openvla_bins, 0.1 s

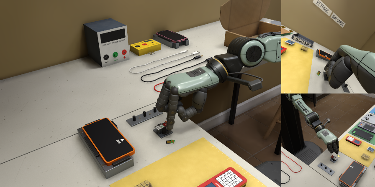R 77 77 664, -35 88 31, -90 -23 -36, 0, tips 27 53 96, 23 58 149, 8 53 90, -14 48 80. Camera 461, -6 -85 -52

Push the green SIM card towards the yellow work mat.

130 131 125 128 128 128 0 128 128 128 128 128 128 128 128 128 128 128 128
